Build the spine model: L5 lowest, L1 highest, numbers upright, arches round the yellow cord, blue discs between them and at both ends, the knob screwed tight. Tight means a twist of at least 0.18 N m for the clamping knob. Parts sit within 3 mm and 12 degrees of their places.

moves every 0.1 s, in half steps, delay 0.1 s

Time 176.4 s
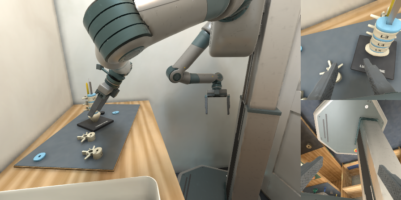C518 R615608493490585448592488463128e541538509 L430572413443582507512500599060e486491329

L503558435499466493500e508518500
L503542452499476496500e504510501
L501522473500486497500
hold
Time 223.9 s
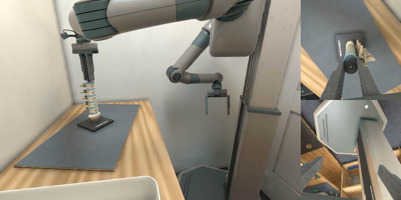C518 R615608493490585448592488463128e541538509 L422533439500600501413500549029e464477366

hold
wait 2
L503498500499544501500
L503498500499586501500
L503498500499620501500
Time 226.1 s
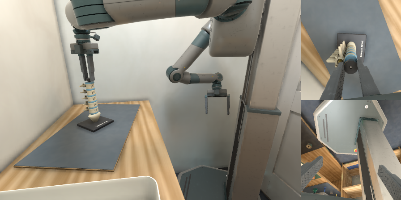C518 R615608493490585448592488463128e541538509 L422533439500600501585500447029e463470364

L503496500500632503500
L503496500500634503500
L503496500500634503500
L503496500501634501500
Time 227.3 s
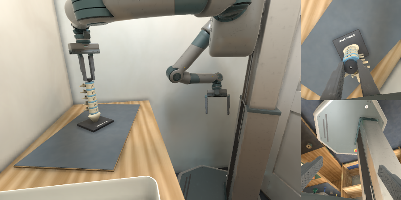C518 R615608493490585448592488463128e541538509 L422533439501600500426500433029e463468365

hold
L504496499501500501511
hold
hold
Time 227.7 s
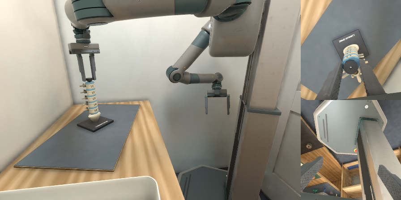C518 R615608493490585448592488463128e541538509 L422533439501600500426500433040e463468365

hold
L503498503500476500500
L503498503500432500500
L503498503500392500500e500502503
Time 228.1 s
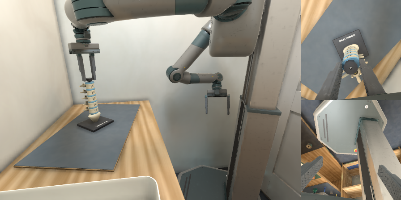C518 R615608493490585448592488463128e541538509 L422533439501600500435500424040e463468365

L503498500500370500500
L503498500500364500500
L503498500500362500500
L503498500500362500500
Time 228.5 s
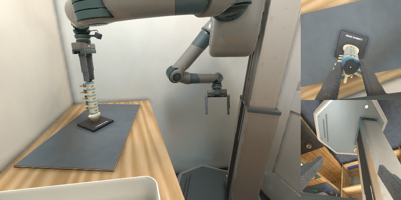C518 R615608493490585448592488463128e541538509 L422533439500600500506500400040e463469364

L503498500500362500500
L503496503500362500500
L503496503500362500500
L503498500500362500500
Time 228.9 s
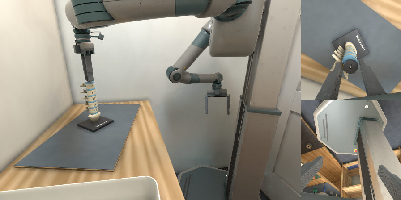C518 R615608493490585448592488463128e541538509 L422533439500600500576500435040e463470365

L503498500500362500500
L503498500500362500500
L503498500500362500500e499504507
L503498500500362500500
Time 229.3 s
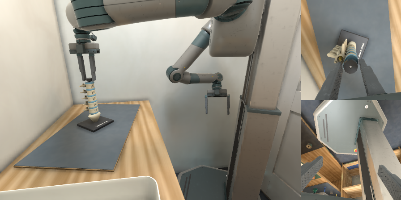C518 R615608493490585448592488463128e541538509 L422533439500600500600500510040e463472365

L501496501500362500500
L504496501500362500500
L504498501500362500500
L504498501500362500500
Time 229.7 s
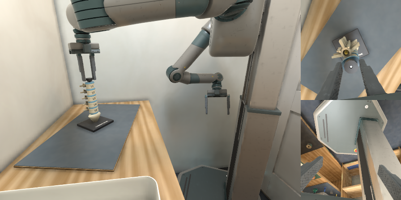C518 R615608493490585448592488463128e541538509 L422533439500600500562500578040e464473365

L503498500500360500500
L501498501499360499500
L503498500499362499500
L503498500499362499500
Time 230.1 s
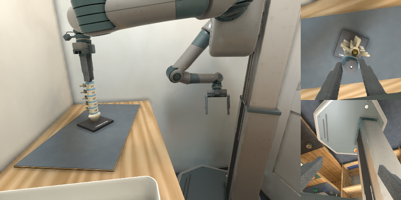C518 R615608493490585448592488463128e541538509 L422533439501600500486500599040e464475366

L503498500499362501500
L503498500499362501500
L504496501500362500500
L504496501500362500500
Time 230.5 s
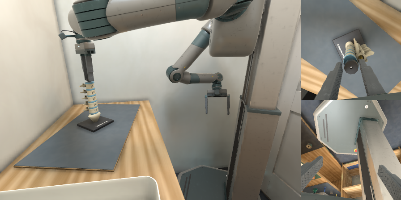C518 R615608493490585448592488463128e541538509 L422533439500600500419500559040e464477366

L501498501500362500500
L501498501499386499500e500508508
L503498500499428499500
hold
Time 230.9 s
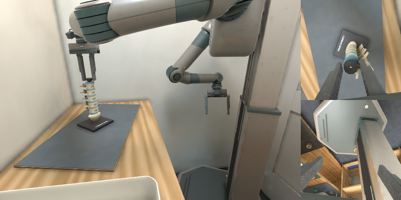C518 R615608493490585448592488463128e541538509 L422533439501600500400501495040e464479367

L504498501500490500500
L503496500500498500482
hold
hold
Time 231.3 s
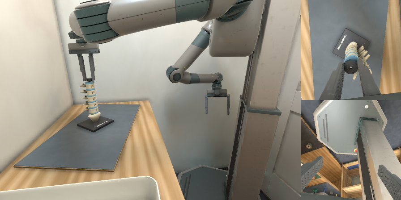C518 R615608493490585448592488463128e541538509 L422533439501600500400501491030e464479367

hold
L503498500500524500500
L503498500500568500500
L503498500501606501500
L503498500501630501500
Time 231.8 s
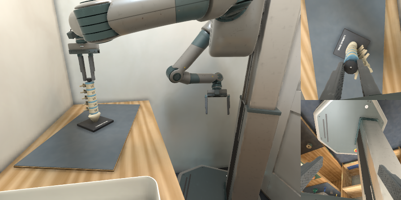C518 R615608493490585448592488463128e541538509 L422533439501600500401501512030e464478367

L503498500501636501500
L503498500501638501500
L504498501501638501500
L504496501501640501500
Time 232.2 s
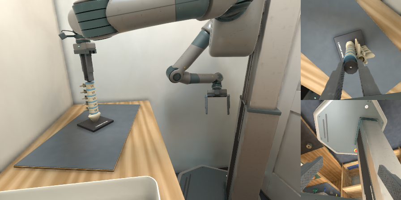C518 R615608493490585448592488463128e541538509 L422533439501600500438500579030e464476366

L503496500501640501500
L504496499501640501500
L504496499501638501500
L504496499501638501500
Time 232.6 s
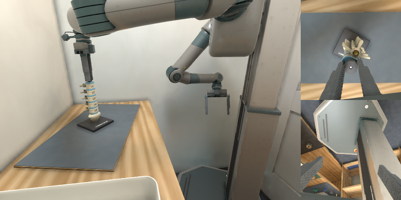C518 R615608493490585448592488463128e541538509 L421533439501600500514500599030e463474366

L504496499501638501500
L504496499500640500500
L504496499500640500500
L504496499500638500500
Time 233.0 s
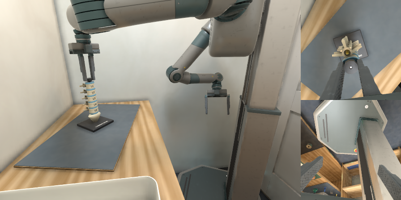C518 R615608493490585448592488463128e541538509 L422533439500600500581500558030e463472365

L504496499500638500500
L504496499500638500500
L504496499500640500500
L504496499500640500500
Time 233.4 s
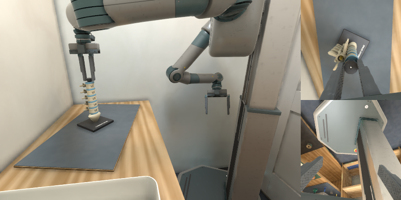C518 R615608493490585448592488463128e541538509 L422533439500600500598500482030e463471365

L504496499500640500500
L503496500500638500500
L503496500500638500500
L503496500500638500500
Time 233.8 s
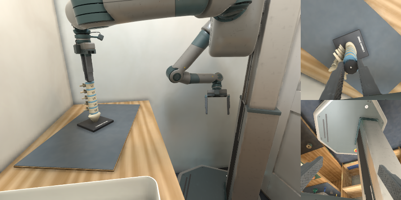C518 R615608493490585448592488463128e541538509 L422533439500600501555500416030e463470364

L503496500500640500500
L503496500500640500500
L503496500501638501500
L503496500501638501500
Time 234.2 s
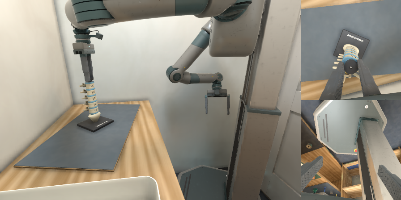C518 R615608493490585448592488463128e541538509 L422533439501600500477501403030e463469365

L503496500501614501500
L503496500500572500500
hold
L503496500500510500500
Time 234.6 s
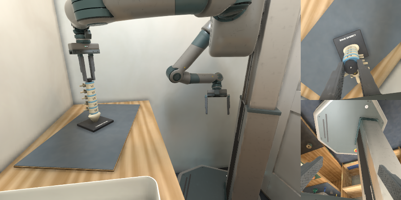C518 R615608493490585448592488463128e541538509 L422534439501600500426501432030e463468365

hold
hold
L503496500500500500510
hold
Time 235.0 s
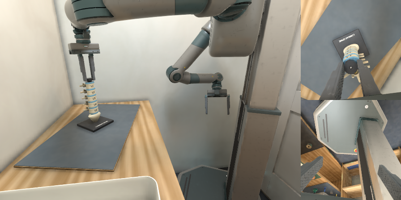C518 R615608493490585448592488463128e541538509 L422534439501600500425501434030e463468365

hold
hold
L504498501500492500500
L504498501500456500500e499498504
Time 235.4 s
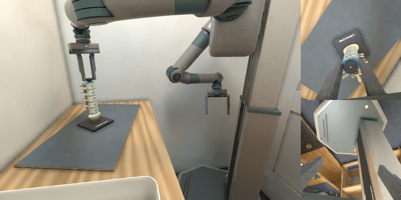C518 R615608493490585448592488463128e541538509 L422533439501600500425501434040e463468365

L504498501500412500500
L503496500500380500500
L501496501500366500500
L501498501500364500500
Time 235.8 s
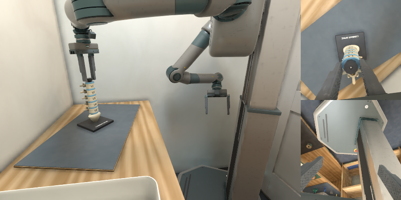C518 R615608493490585448592488463128e541538509 L422533439501600501465501406040e463468364

L503498500500362500500
L503498500500362500500
L503498500500362500500
L503498500499362499500
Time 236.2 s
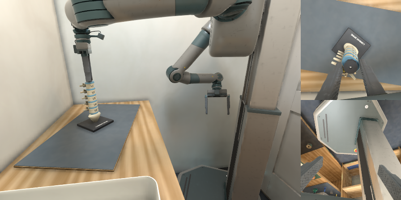C518 R615608493490585448592488463128e541538509 L422533439500600501543501410040e463469364

L504498501499362499500
L504498501499362499500
L503498503499362501500
L501498501499362501500e500500503
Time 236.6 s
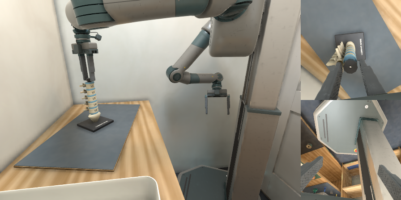C518 R615608493490585448592488463128e541538509 L422533439501600500595499468040e463471365

L503498500500362500500
L503496500500362500500
L503496500500360500500
L503498500500360500500
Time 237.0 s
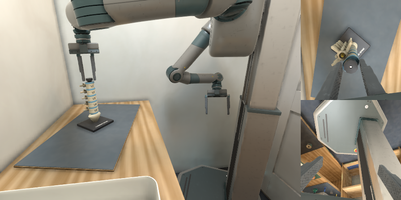C518 R615608493490585448592488463128e541538509 L422533439500600500589500546040e463471365

L504498501500362500500
L504498501500362500500
L503498500499362499500
L503498500499362499500
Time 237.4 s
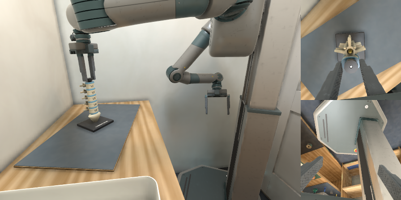C518 R615608493490585448592488463128e541538509 L422533439500600500528499596040e464473365

L501496501497362500500
L504496501499362501500
L504496501499362501500
L503498500500362500500
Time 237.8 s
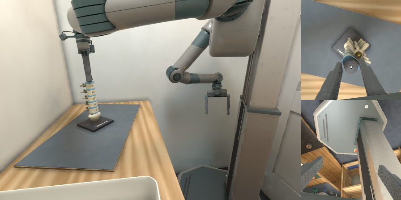C518 R615608493490585448592488463128e541538509 L422533439500600500450500587040e464475366

L503498500500368500500
L501498501500406500500
hold
L503498500500482500500
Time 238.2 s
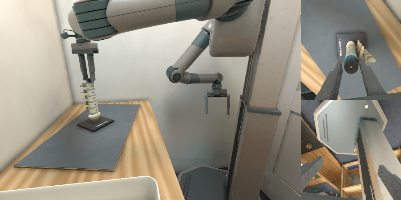C518 R615608493490585448592488463128e541538509 L422533439500600500407500536040e464477366

L503498500500496500482
hold
hold
hold
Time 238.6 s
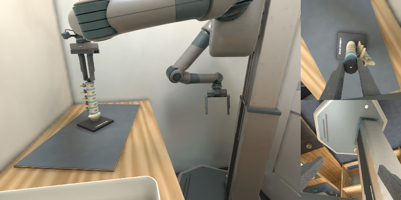C518 R615608493490585448592488463128e541538509 L422533439500600500405500532030e464477366

L503498500500508500500
L503498500500544500500
L503498500500588500490
L503498500500620500500
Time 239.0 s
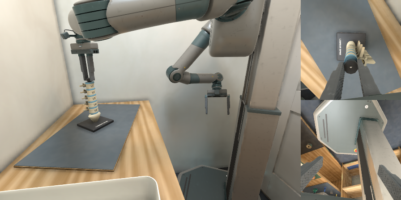C518 R615608493490585448592488463128e541538509 L422533439501600500414500551030e464477366

L503498500500634500500
L503498500500638500500
L503498500500638500500
L503498500500638500500
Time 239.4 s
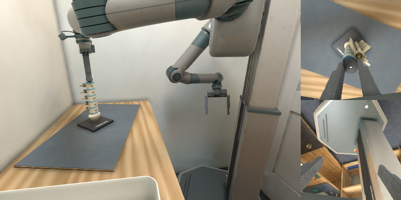C518 R615608493490585448592488463128e541538509 L422533439501600500476500597030e464475366

L504498499501638501500
L504498499501638501500
L504498499501638501500
L504496499500638500500
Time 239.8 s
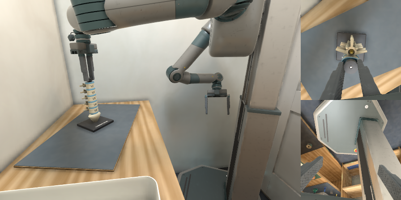C518 R615608494490585448592488463128e541538509 L422533439500600500553500585030e463473365

L504496499500640500500
L504496499500640500500
L504496499500638500500
L504496499500638500500
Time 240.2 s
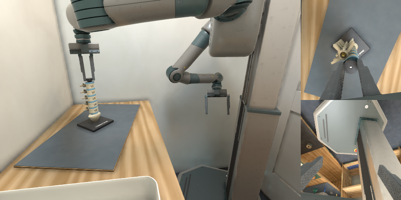C518 R615608493490585448592488463128e541538509 L422533439500600500598500520030e463472365

L503496500500638500500
L503496500500638500500
L503496500500638500500
L503496500500640500500
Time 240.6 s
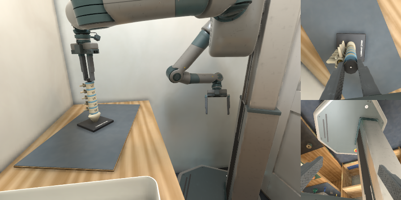C518 R615608493490585448592488463128e541538509 L422533439500600500583500444030e463470365

L503496500501640501500
L503496500501638501500
L503496500501638501500
L503496500501638501500
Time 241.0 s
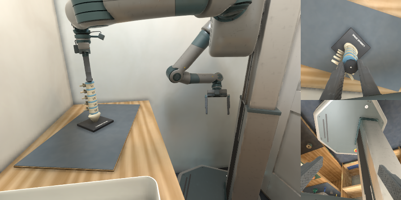C518 R615608493490585448592488463128e541538509 L422533439500600500517500401030e463469365

L503496500500640500500
L503496500500638500500
L503496500500632500500
L503496500500594500500
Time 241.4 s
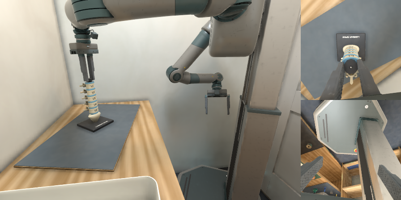C518 R615608493490585448592488463128e541538509 L422533439500600500441500419030e463468365

hold
L503496500500518500500
hold
hold
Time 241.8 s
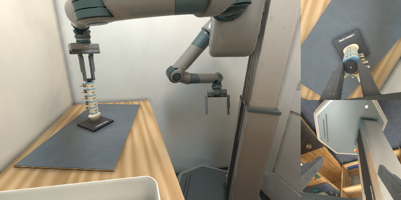C518 R615608493490585448592488463128e541538509 L422533439500600500424500434030e463468365

hold
L503496500500500500511
hold
hold
hold
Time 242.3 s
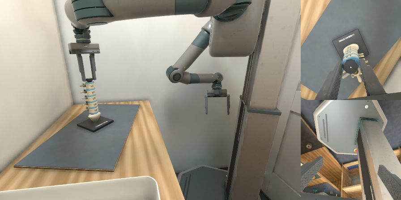C518 R615608493490585448592488463128e541538509 L422533439500600500424500435041e463468365

L504498501500476500500
L504498501500432500500e499498504
L504498501500394500500
L503498500500372500500
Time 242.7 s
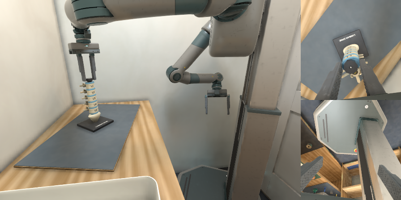C518 R615608493490585448592488463128e541538509 L422533439501600500440500420041e463467364

L503498500500364500500
L503498500500362500500
L501498501500362500500
L503498500500362500500
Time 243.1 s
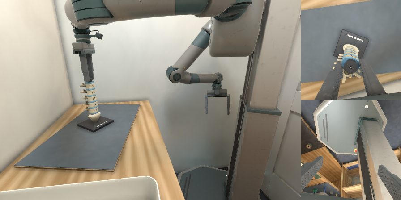C518 R615608493490585448592488463128e541538509 L422533439500600500514500401041e463469364

L504498501500362500500
L504496501500362500500
L503496500500362500500
L503498500500360500500
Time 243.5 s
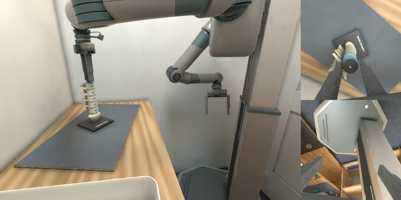C518 R615608493490585448592488463128e541538509 L422533439500600500581500441041e463470364

L501498501500360500500
L503498503500362500500
L504498501499362499500
L503498500499362499500e500504506
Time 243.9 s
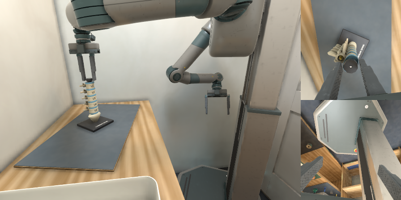C518 R615608493490585448592488463128e541538509 L422533439500600500598500518041e463472365

L503496500500362500500
L503496500499362501500
L503498500499362501500
L503498500500362500500
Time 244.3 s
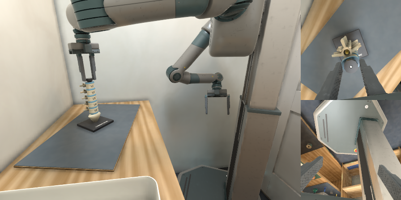C518 R615608493490585448592488463128e541538509 L422533439500600500555500583041e463473365

L503498503500362500500
L503498503500362500500
L504498501499362499500
L503498500499360499500
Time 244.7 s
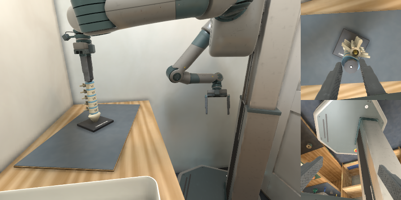C518 R615608493490585448592488463128e541538509 L422533439500600500479500598041e464475366

L503498500499360499500
L503498500499362501500
L503496500499386501500
L503496500500428500500
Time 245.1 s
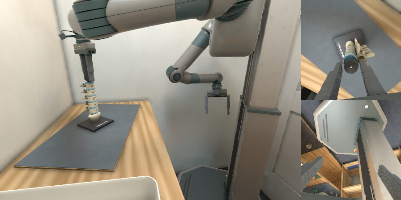C518 R615608493490585448592488463128e541538509 L422533439501600500415500552041e464477366

L503498500500468500500
hold
L503498500500498500482
L504498501500500500500
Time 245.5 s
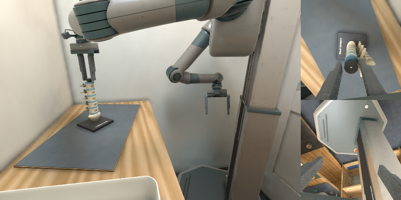C518 R615608493490585448592488463128e541538509 L422533439501600500405501532041e464478366

hold
hold
L504498501500524500500
L504498501500568500500
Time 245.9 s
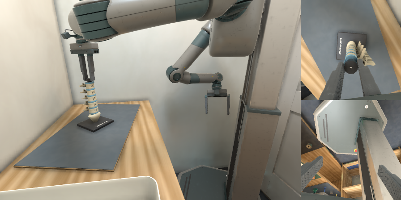C518 R615608493490585448592488463128e541538509 L422533439501600500405500532031e464478366

L504498501500608500500
L504498501500630500500
L504496501500638500500
L504496501500640500500
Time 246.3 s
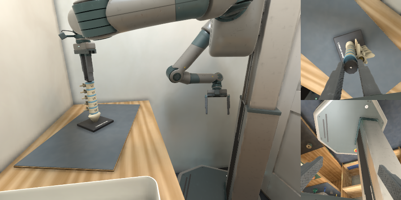C518 R615608493490585448592488463128e541538509 L421533439501600500439500579031e464476366

L506496500500640500500
L506496500501640501500
L506496500501638501500
L506496500500638500500
